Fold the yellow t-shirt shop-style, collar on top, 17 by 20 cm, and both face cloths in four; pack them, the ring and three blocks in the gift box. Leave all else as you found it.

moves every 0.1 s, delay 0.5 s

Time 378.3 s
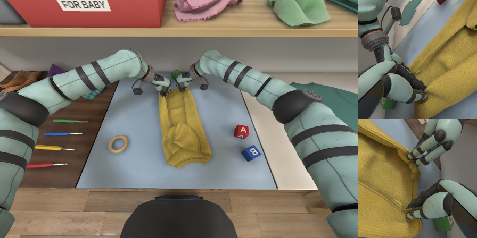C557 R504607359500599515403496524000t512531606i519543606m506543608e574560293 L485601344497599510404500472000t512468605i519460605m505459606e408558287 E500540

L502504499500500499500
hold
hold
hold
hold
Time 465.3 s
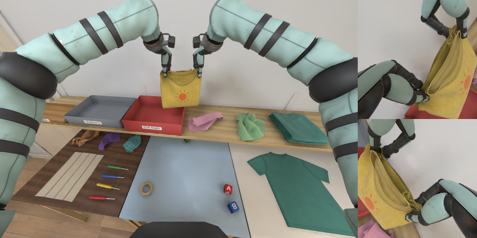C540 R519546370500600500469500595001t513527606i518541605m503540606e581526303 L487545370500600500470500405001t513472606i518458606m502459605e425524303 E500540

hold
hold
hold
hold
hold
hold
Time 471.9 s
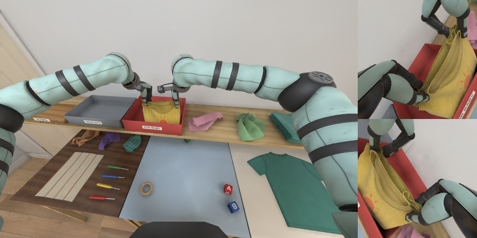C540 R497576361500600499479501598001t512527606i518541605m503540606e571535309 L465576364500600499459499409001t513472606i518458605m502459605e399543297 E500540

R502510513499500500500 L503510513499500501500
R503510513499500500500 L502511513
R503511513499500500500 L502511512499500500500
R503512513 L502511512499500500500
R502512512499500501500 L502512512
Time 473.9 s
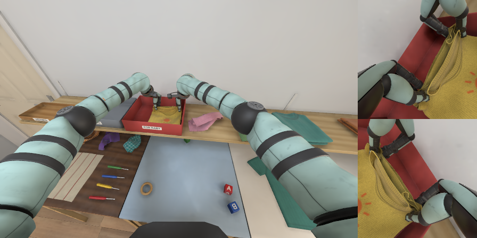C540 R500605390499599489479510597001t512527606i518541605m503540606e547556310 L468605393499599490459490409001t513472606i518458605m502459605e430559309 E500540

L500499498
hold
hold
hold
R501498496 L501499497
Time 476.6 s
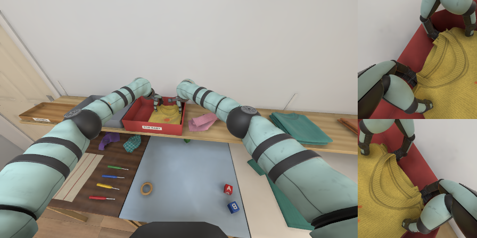C540 R500608394500600499480501598037t513515604i517564605m504564605e546558309 L469608397499600498459498409036t513485605i518437605m504436605e431561309 E500540

hold
R501498498
hold
R501498497
hold
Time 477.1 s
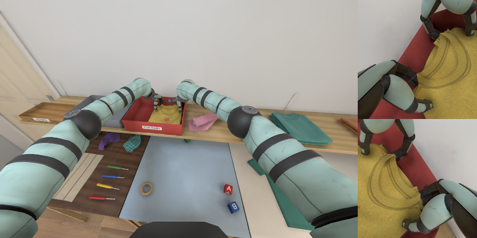C540 R500608394500600500480500598036t513515604i517564605m504564605e547558309 L469608398500600499459499409036t513485605i518437605m504436605e431561309 E500540

hold
R502495498502500499500t500497500i500503500m500503500 L501494498502500499500t500502500i500497500m499498500
R502491498503500499500t500495500i500505500m500505500 L501490499503500499500t500505500i500495500m499495500
R501485498502500500500i500504500 L501485499503500499500
R501481499502500500500 L501481499m500497500
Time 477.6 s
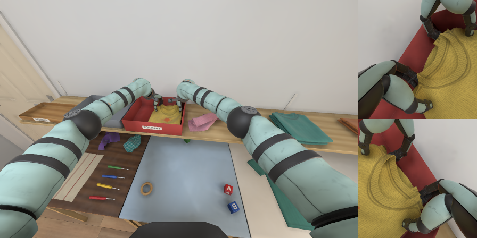C540 R500608394500600500480500598036t513515604i517564605m504564605e546558309 L469608398500600499459499409036t513485605i518437605m504436605e431561309 E500540

R501478498 L500478498501500500500
R501477497 L500477497
R501476495 L501476496
R501476493e505486500 L500476494
R500477491 L500477492e494487498
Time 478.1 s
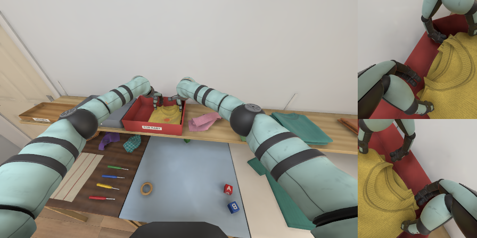C540 R500602395501600503480497598045t513511604i518568605m504569605e549556310 L469602398501600503459503409045t512489605i518432605m503431605e428559309 E500540

R500477490 L500477490
R500478490 L499478489
R500480489 L500480488
R500482487499500500500 L500482488499500500500
R500482485 L499482486
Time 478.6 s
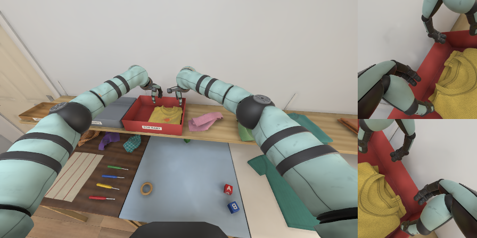C540 R500590393501600504480496598046t513510604i518568605m504569605e552548310 L469590397501600504459504409046t512490605i518432605m503431605e425553308 E500540

R499483483498500500500 L499483483498500500500
R499484482 L498484482
R499485482499500501500 L498485482499500500500
R499487482499500501500 L499487482
R500490485 L500490485499500500500
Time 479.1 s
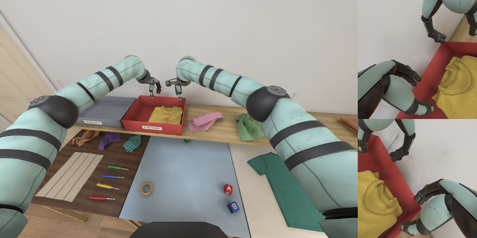C540 R500580388501600503480497598046t513510604i518568605m504569605e557542310 L468580391501600503459503409046t512490605i518432605m503431605e419548307 E500540

R500493489499500500500 L500493489
R500496494 L500496494499500500500
R500498497499500500500
hold
R501499499
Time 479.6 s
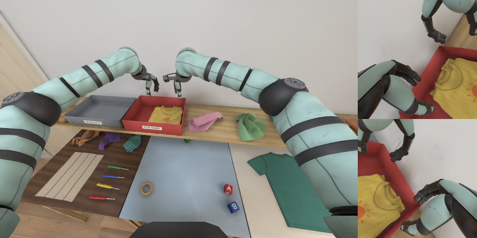C540 R499574379500600502480498598046t513510604i518568605m504569605e563538310 L467574382500600502459502409046t512490605i518432605m503431605e412544304 E500540

R502499498t500503500i500497500m500497500 L501498497t500502500i500498500m500498500
R507498495501501500500t500506500i500495500m500495500 L500497495500501500500
R514498492503503500500m500495500 L500497493500502500500
R522499489505505501500t500505500i500496500m500495500 L499497490501503500500
R528499486506507501500t500506499i500496499m500498499 L499497488502504500500
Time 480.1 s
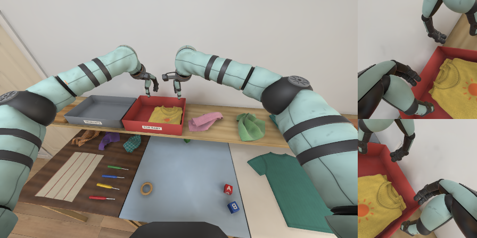C540 R499573378500600501480500598046t513510604i518568605m504569605e563537309 L467573381501600501459501409046t512490605i518432605m503431605e411543303 E500540

R530499484507508501500t500501500i500498500m500498500 L499496486501504499500
R529500483507508501500t500504500i500497500m500498500 L497496486501504499500
R523500483507508501500t501510498i500493499m500495499 L497497486501505499500
R518500484507509500500t500499500i500501500m500499500 L497496486501505499500
R513502485508509499500m500501500 L496496487501505499500
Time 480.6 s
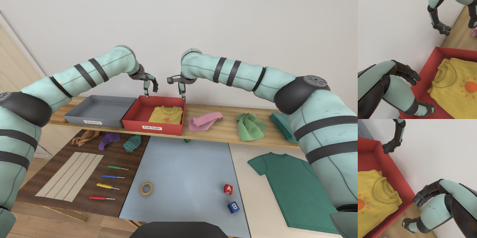C540 R506573375500600506485494599034t513516604i517563605m504563605e571537308 L466572378501600502456502410049t512492605i518430605m503430605e409543302 E500540

R508504485510508498500i500504501 L496496488501505499500
R506507485511507498500e501498499 L496496488501505499500
R505510484511507498500 L496495488501505499500
R504513483511507498500 L496495489501505499500
R503515484511507498500 L496496489501505499500
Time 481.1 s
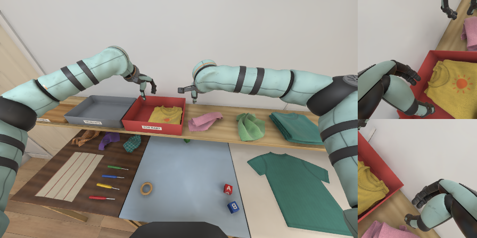C540 R519574366501597523503477597027t513520604i517560605m504560605e587534304 L465571371503600505448505415049t512492605i518430605m503430605e400544298 E500540

R503517486511507498500 L496495489501505500500
R502519488511508498500 L497495488501505500500
R501519491511508498500 L498496488501504499500
R500520494511507498500 L498496488501505499500
R500523497510506497500e487529507 L498496488501505499500
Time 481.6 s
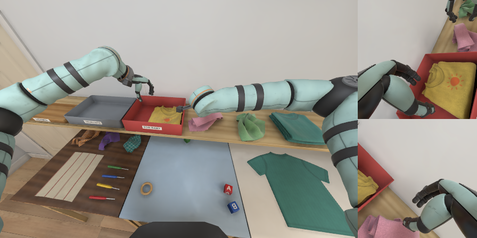C540 R521580359508590543514457589032t513517604i517561605m504562605e587536304 L462569365505600507440509420049t512492605i518430605m503430605e395545294 E500540

R501525499508505497500e489537505 L499496487501505499500
R501526500508504498500e492541502 L500496488501504499500
R501527500507504498500e494544499 L500497488500504499500
R501521501506503498500e494533498 L501496490500503499500
R501515500504502498500e495522498 L500498493500502499500
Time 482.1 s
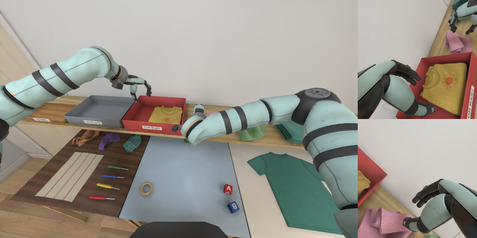C540 R522592356518579558523439576032t513517604i517561605m504562605e580547308 L461568360507599509433511426049t512492605i518430605m503430605e391546290 E500540

R501507499e499513498
R501501499501500500500e500504499 L501498498500501500500
Re500499500
hold
R501498498
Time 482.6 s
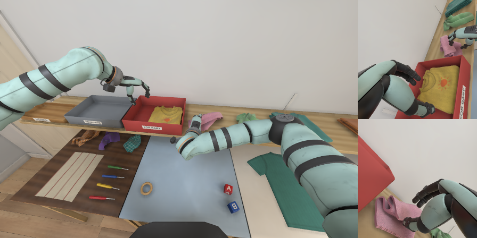C540 R523604357525571565525430567032t513517604i517561605m504562605e576566308 L460567355510599509429513431049t512492605i518430605m503430605e387546287 E500540

hold
L501498499
L502498499
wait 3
R501500500500499500500
R502503501500497500500e503496500
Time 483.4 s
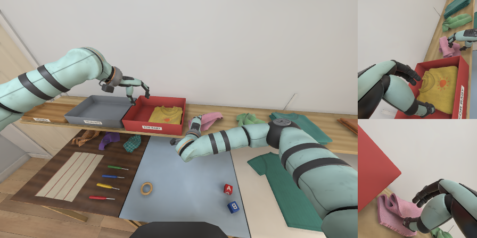C540 R523605357526571566525429566032t513517604i517561605m504562605e577568308 L460567355510599509428513432049t512492605i518430605m503430605e388546287 E500540

R503505503499495501500e507496499
R504506504499493501500
R505505505500492501500
R504504506499492501500e509490499 L501498499
R504502507499495500500e506495499
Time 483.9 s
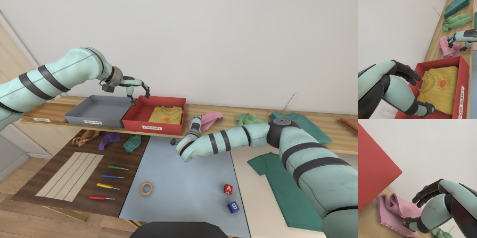C540 R523606358525571566524429566032t513517604i517561605m504562605e577567308 L461567355510599509428513432049t512492605i518430605m503430605e388546287 E500540

R504500508e504499499
R503498509e503501499
R503498508e502502499
R503499506e502503499
R502499504e502504499
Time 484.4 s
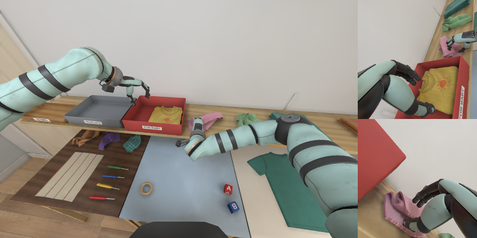C540 R524609362515572568516430570032t513517604i517561605m504562605e581563307 L461567355510599509428513432049t512492605i518430605m503430605e388546287 E500540

Re502503499
R501498499
hold
hold
hold
